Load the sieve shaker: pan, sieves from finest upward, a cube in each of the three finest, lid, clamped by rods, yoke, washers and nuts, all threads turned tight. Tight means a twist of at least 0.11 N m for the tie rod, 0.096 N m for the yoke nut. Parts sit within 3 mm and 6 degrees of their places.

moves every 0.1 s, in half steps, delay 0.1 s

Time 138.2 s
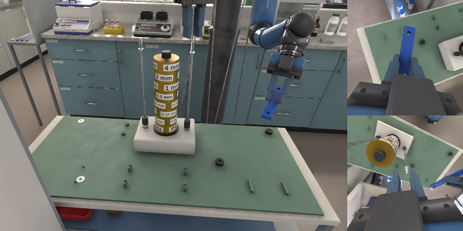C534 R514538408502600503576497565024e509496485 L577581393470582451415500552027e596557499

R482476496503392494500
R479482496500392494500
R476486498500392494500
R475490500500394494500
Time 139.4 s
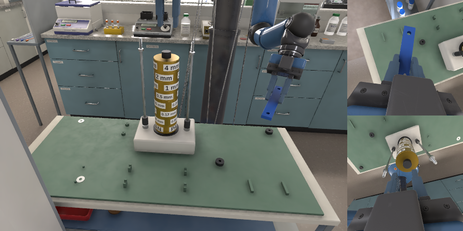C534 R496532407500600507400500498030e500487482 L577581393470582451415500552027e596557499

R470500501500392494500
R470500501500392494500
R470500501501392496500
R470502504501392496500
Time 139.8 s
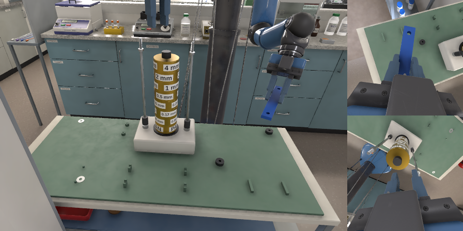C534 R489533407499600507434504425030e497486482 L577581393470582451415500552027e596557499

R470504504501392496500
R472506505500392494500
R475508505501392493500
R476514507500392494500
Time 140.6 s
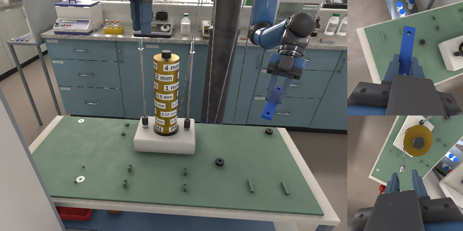C534 R479539410499600502578502437030e491498486 L577581393470582451415500552027e596557499

R491518508496442499500
R497508506497468500500
hold
hold
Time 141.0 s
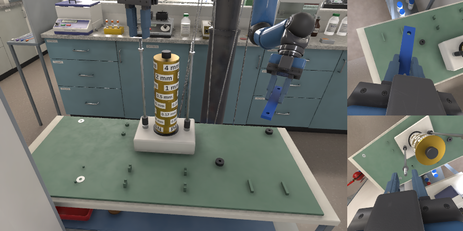C534 R478541411500600500592500461030e491502488 L577581393470582451415500552027e596557499

hold
hold
R500518500
R500536500
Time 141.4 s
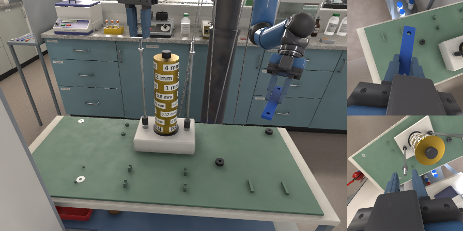C534 R478543411500600500592500461030e491503488 L577581393470582451415500552027e596557499

R501544501500502500500
R501544501
R500536500
R500524500500500500470
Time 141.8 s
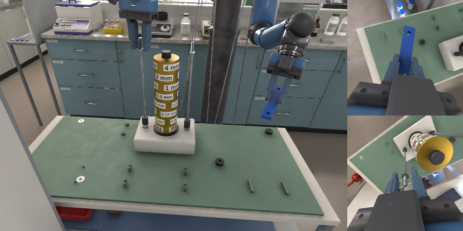C534 R478552411500600500592500460030e491505489 L577581393470582451415500552027e596557499

hold
hold
R500500500
hold
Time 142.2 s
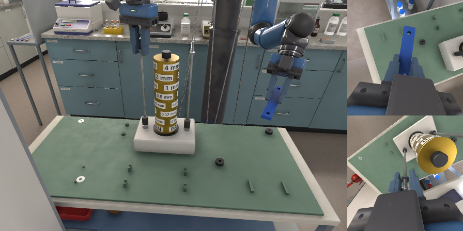C534 R478553411500600500592500460015e491506489 L577581393470582451415500552027e596557499

hold
R500500500500508500500
R500500500500550500500
R500500500500594500500
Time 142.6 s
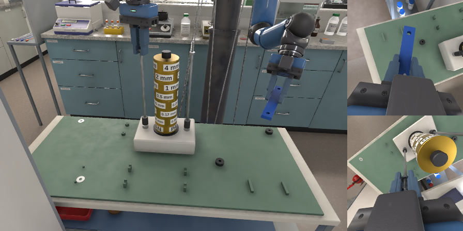C534 R478553411500600500584500446015e491506489 L577581393470582451415500552027e596557499

R500500500500614500500
R500500500500618500500
R500500500500620500500
R500500500500620500500
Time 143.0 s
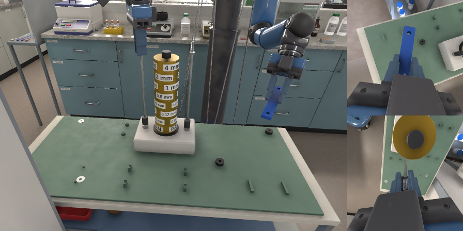C534 R478553411500600500512500401015e491505489 L577581393470582451415500552027e596557499

R500500500500618500500
R500500500500618500500
R501500499500618500500
R501500499500618500500
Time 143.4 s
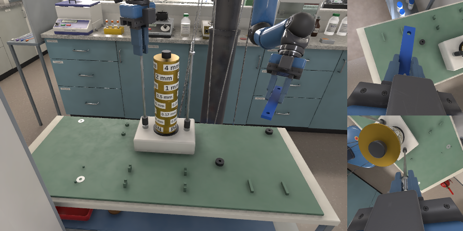C534 R478553411500600500430500429015e491506489 L577581394470582451415500552027e596557499

R501500499500618500500
R500500500500620500500
R500500500500620500500
R500500500500618500500
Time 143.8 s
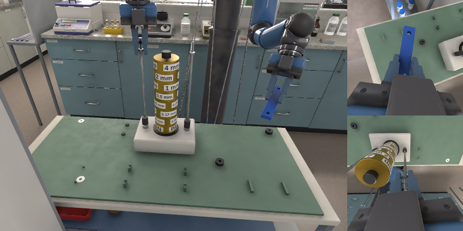C534 R478553412500600500401500511015e491506490 L577581393470582451415500552027e596557499

R500500500500618500500
R499500499500618500500
R499500499500620500500
R500500500500620500500
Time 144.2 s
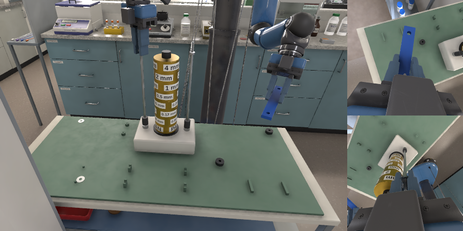C534 R478553411500600500447500585015e491506490 L577581394470582451415500552027e596557499

R499500499500618500500
R499500499500618500500
R500500500500620500500
R500500500500618500500
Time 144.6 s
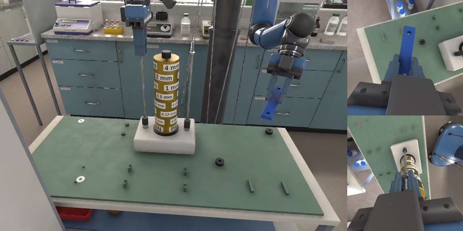C534 R478553411500600500533500594015e491506490 L577581393470582451415500552027e596557499

R500500500500618500500
R500500500500618500500
R500500500500618500500
R499500501500612500510
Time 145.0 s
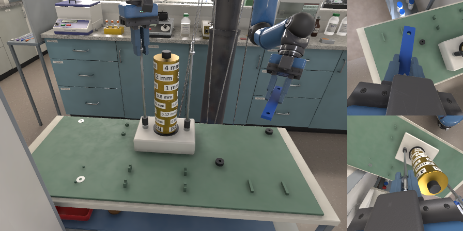C534 R478554411500600500594500533015e491506489 L577581393470582451415500552027e596557499

R499500501500570500509
R500500500500524500500
hold
R501500501500492500500
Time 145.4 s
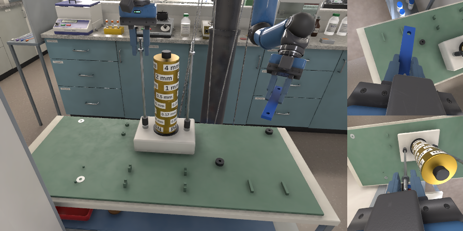C534 R478554411500600500600500502024e491506489 L577581393470582451415500552027e596557499

R501500501500450500500
R500498500500404500500
R500498500500384500500
R499500501500382500500
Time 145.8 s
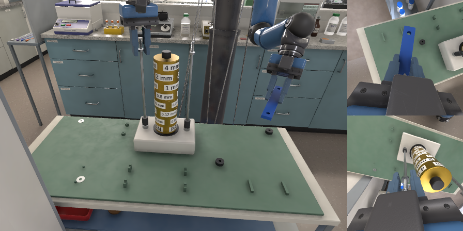C534 R478554411500600500581500558024e491506489 L577581393470582451415500552027e596557499

R499500501500382500500
R500498500500382500500
R501498501500382500500
R501498501500382500500
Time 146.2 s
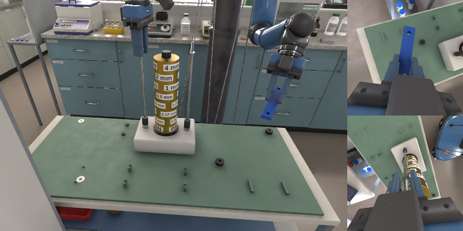C534 R478554411500600500505500600024e491506490 L577581393470582451415500552027e596557499

R501500501500382500500
R500500500500380500500
R499500501500380500500
R499498501500382500500
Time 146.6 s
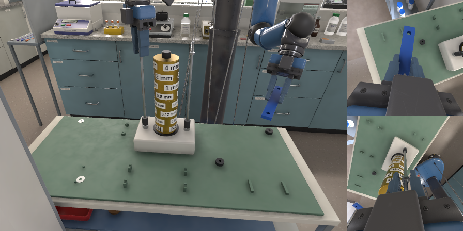C534 R478554411500600500425500566024e491506490 L577581393470582451415500552027e596557499

R500498500500382500500
R500498500500382500500
R501500501500382500500
R501500501500382500500
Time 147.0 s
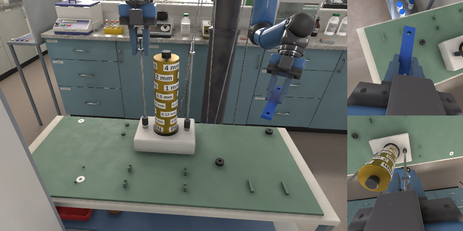C534 R478554411500600500401500483024e491506490 L577581393470582451415500552027e596557499

R500498500500380500500
R500498500499380501500
R499500501499382501500
R501500501500382500500
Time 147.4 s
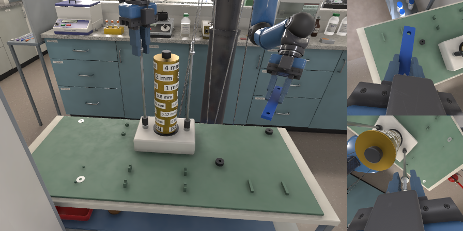C534 R478554411500600500453500412024e491506490 L577581393470582451415500552027e596557499

R500498500500382500500
R500498500500382500500
R499498501500382500500
R501498501499382501500
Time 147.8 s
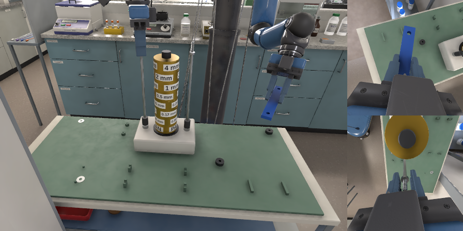C534 R478553411500600500539500408024e491506489 L577581393470582451415500552027e596557499

R501500501499382501500
R501500501500390500476
R499500501500430500500
hold
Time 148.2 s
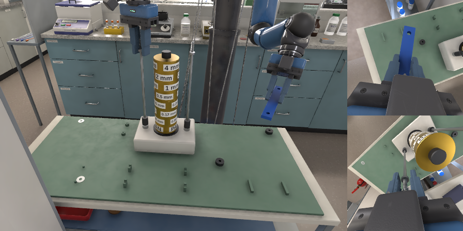C534 R478553411500600500591500459024e491506490 L577581393470582451415500552027e596557499

R500500500500496500500
hold
hold
hold
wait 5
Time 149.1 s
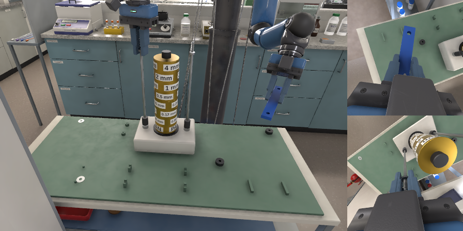C534 R478554411500600500592500460015e491506490 L577581393470582451415500552027e596557499

R503498500500550500500
R503498500500600500500
R500498500500618500500
R500498500500618500500
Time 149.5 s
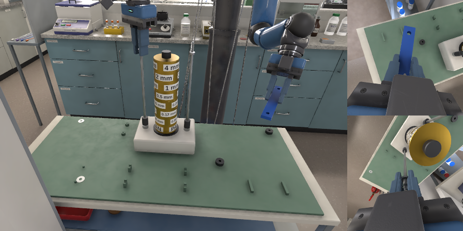C534 R478554411500600500554500416015e491506490 L577581393470582451415500552027e596557499

R503498500500618500500
R503498500500618500500
R501498499500618500500
R501498499500620500500
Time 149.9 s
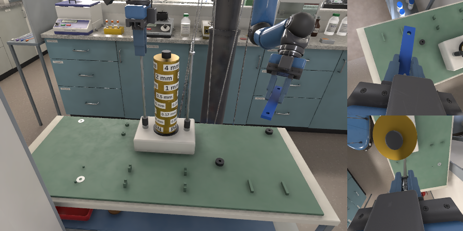C534 R478554411500600500468500405015e491506489 L577581393470582451415500552027e596557499

R501498499500620500500
R501498499499618499500
R501498499499618499500
R501498499500618500500
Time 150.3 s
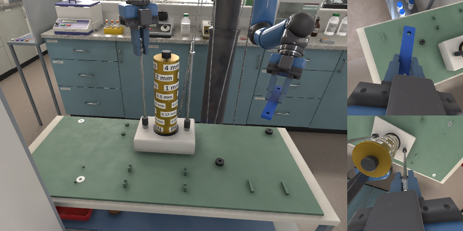C534 R478554411500600500406500466015e491506490 L577581393470582451415500552027e596557499

R501498499500618500500
R501498499500620500500
R501498499500620500500
R501498499500618500500
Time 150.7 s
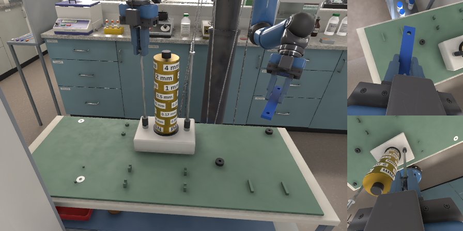C534 R478554411500600500415500553015e491506489 L577581393470582451415500552027e596557499

R501498499500618500500
R501498499500618500500
R501498499500618500500
R500498500500620500500
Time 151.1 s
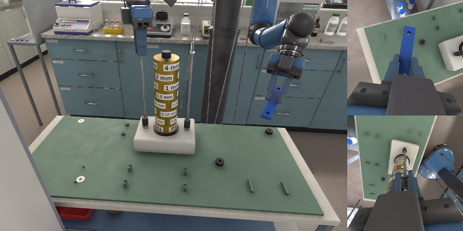C534 R478554411500600500488500599015e491506489 L577581393470582451415500552027e596557499

R500498500500620500500
R500498500500618500500
R500498500500618500500
R500498500500618500500
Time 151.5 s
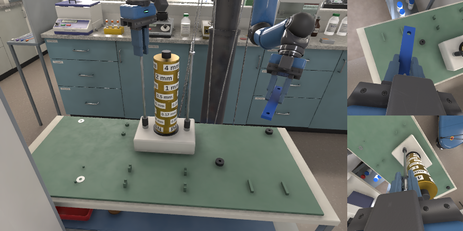C534 R478554411500600500571500571015e491506489 L577581393470582451415500552027e596557499

R500498500500620500500
R500498500500612500510
R500498500500568500509
R501498501500524500500
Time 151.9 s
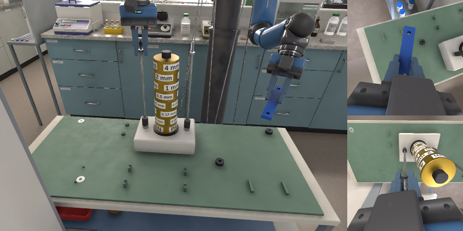C534 R478554411500600500600500504015e491506489 L577581393470582451415500552027e596557499

hold
R501500501500492500500
R500500500500448500500
R500500500500404500500
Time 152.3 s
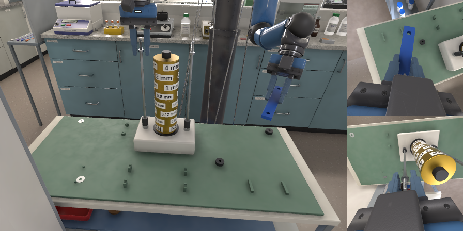C534 R478554411500600500598500519025e491506489 L577581393470582451415500552027e596557499

R500498500500386500500
R500498500500382500500
R500498503500382500500
R500500503500382500500
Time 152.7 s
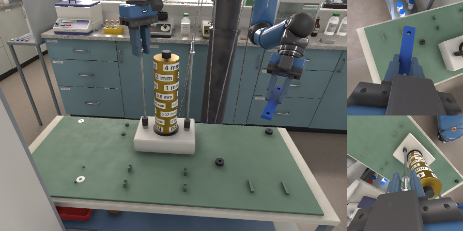C534 R478553411500600500548500588024e491506489 L577581393470582451415500552027e596557499

R500500500500380500500
R500498500500380500500
R500498500500382500500
R500500500500382500500
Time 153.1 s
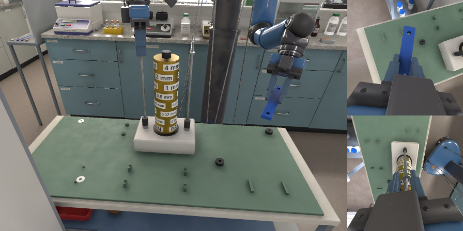C534 R478553411500600500461500592024e491506489 L577581393470582451415500552027e596557499

R500500500500382500500
R500498503500382500500
R500498503500382500500
R500500500500380500500
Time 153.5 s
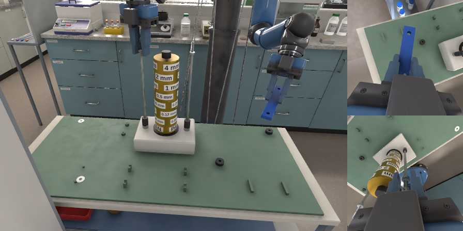C534 R478553411500600500404500527024e491506489 L577581393470582451415500552027e596557499

R500500500500382500500
R500498500500382500500
R501498501500382500500
R501498501500382500500
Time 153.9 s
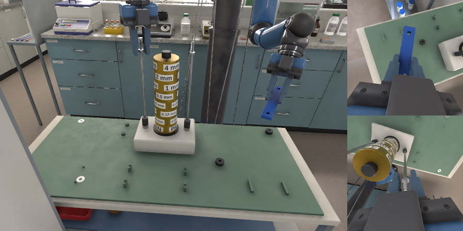C534 R478553411500600500419500442024e491506489 L577581393470582451415500552027e596557499

R501500501500380500500
R500500500500380500500
R500498500500382500500
R499498501499382501500
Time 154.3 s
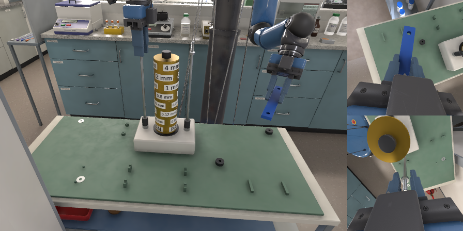C534 R478553411500600500495500400024e491505489 L577581393470582451415500552027e596557499

R499498501500382500500
R500500500500382500500
R500498500499382499500
R501500501500388500476
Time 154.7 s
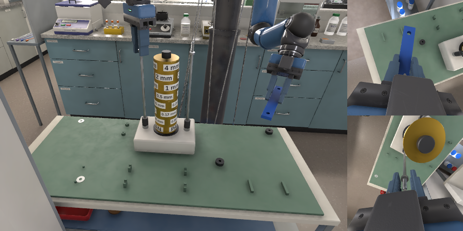C534 R478553411500600500575500434024e491506489 L577581393470582451415500552027e596557499

R500500500500430500500
R500498500500476500500
R499498501
hold
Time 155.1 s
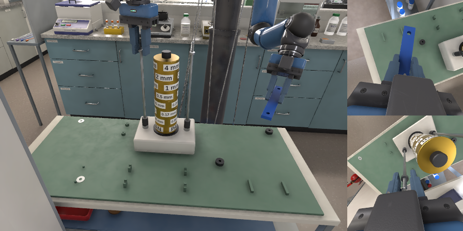C534 R478553411500600500592500460024e491506489 L577581393470582451415500552027e596557499

hold
hold
hold
hold
hold
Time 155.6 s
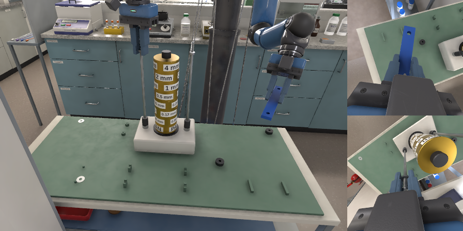C534 R478553411500600500592500460015e491506489 L577581393470582451415500552027e596557499

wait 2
R501500501500550500500
R501500501500600500500
R501500501500616500500
R503500500500618500500
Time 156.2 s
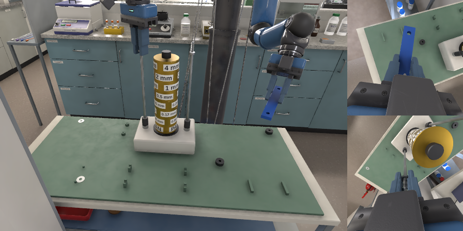C534 R478553411500600500563500422015e491506489 L577581393470582451415500552027e596557499

R503500500500620500500
R503500500500618500500
R501500499500618500500
R501500499500618500500
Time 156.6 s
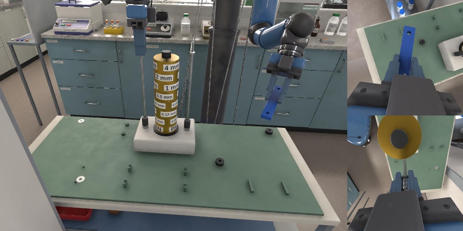C534 R478553411500600500479500402015e491506489 L577581393470582451415500552027e596557499

R501500499500618500500
R501500499500620500500
R501500499500620500500
R501500499500618500500
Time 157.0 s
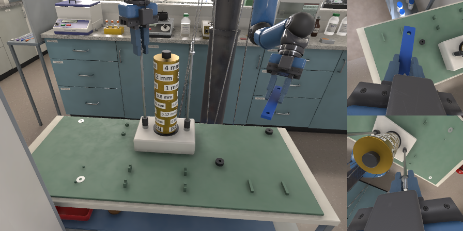C534 R478553412500600500410500456015e491506489 L577581394470582451415500552027e596557499

R501500499500618500500
R501500499500618500500
R501500499500618500500
R500500497500618500500
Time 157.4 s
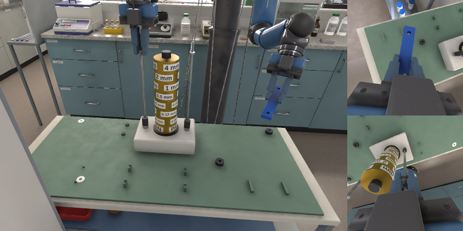C534 R478553412500600500410500543015e491506489 L577581394470582451415500552027e596557499

R500500497500620500500
R500500497500620500500
R500500497500618500500
R500500500500618500500
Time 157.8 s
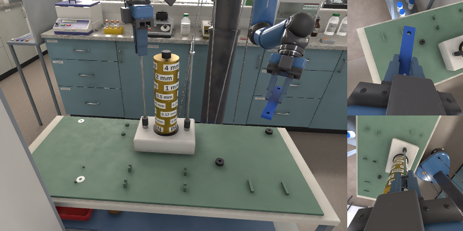C534 R478553411500600500478500597015e491505489 L577581394470582451415500552027e596557499

R500500500500620500500
R500500500500618500500
R500500500500618500500
R500500500500618500500
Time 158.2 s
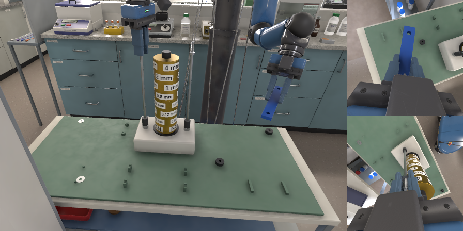C534 R478554411500600500562500578015e491506489 L577581393470582451415500552027e596557499

R500500500500620500500
R500500500500612500510
R500500500500568500509
R501500501500524500500
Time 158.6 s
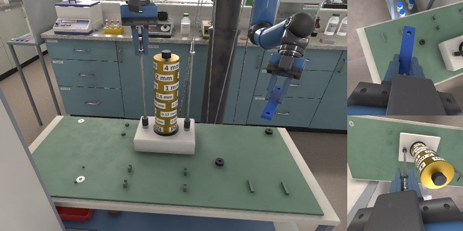C534 R478554411500600500600500507015e491506489 L577581393470582451415500552027e596557499

hold
hold
hold
R500498500500490500500
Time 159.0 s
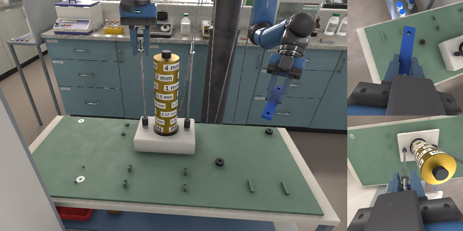C534 R478554411500600500600500502024e491506490 L577581393470582451415500552027e596557499

R500498500500450500500
R500498500500406500500
R499500501500386500500
R499500501500382500500
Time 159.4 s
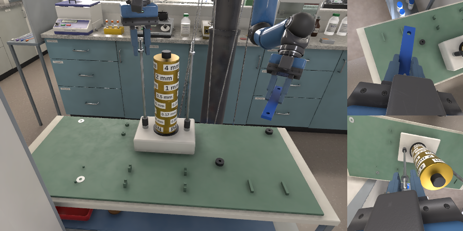C534 R478554411500600500587500548024e491506489 L577581393470582451415500552027e596557499

R500498500500382500500
R500498500500382500500
R501498501500382500500
R501500501500382500500
